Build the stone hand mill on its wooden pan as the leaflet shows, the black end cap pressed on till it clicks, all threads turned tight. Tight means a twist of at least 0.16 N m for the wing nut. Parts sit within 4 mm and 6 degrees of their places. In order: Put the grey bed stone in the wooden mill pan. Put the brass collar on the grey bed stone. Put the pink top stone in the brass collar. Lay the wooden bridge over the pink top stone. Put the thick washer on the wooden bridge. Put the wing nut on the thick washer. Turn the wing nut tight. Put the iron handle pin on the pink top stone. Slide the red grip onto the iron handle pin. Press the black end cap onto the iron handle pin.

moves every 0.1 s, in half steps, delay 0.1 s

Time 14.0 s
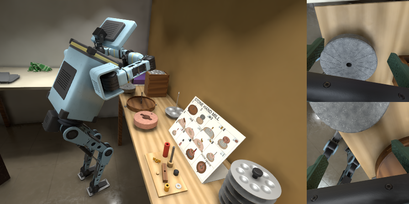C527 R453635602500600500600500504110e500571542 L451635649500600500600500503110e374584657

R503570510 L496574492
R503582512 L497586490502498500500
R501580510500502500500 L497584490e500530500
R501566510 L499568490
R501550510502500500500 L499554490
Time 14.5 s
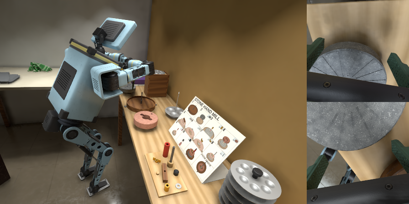C527 R453654605500600499600500503110e499582545 L450655647500600501600500504110e374592657

R499542510 L499546488
R497526516 L501528484
R499508522 L501510476
R501500524 L502500474
R498498530 L502500472
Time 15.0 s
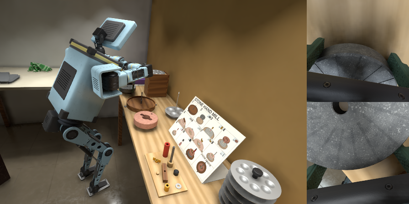C527 R454661608501600499600499503110e496587547 L450663644500600502600500504110e375596657

L504500470
R496498532 L504500468
hold
hold
R498482528e490486507 L504482470
R501464522 L506464472
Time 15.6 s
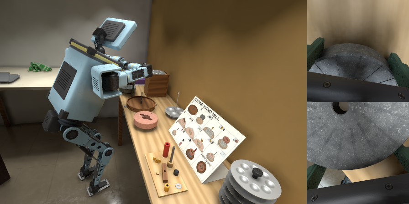C527 R454661608501600498600500504110e496588548 L449662644500600502600500505110e375596657

R505438510504504500500 L514440461496506500500
R512424493506508500500 L525426443496510500500e530464496
R526424469506510500500 L541426422496512498500
R539428454504510500500 L552432407496512498500
R546436443504510500500 L556440397496510500500
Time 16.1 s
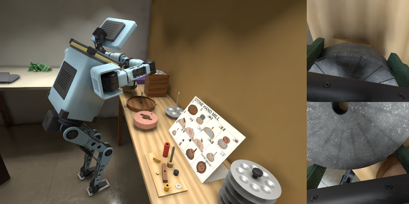C527 R457649601500600498600500499110e501580543 L455649637500600502600500500110e379591656

R548442441506508500500 L556444393496510500500
R548446439504508500500e548462427 L555448391496508500500e580474469
R550448437504508500500e545464423 L555450391496510498500e580470463
R550452437504508500500e543470416 L555454389494510498500e581472457
R552454435506508500500e539476410 L557454389494510498500
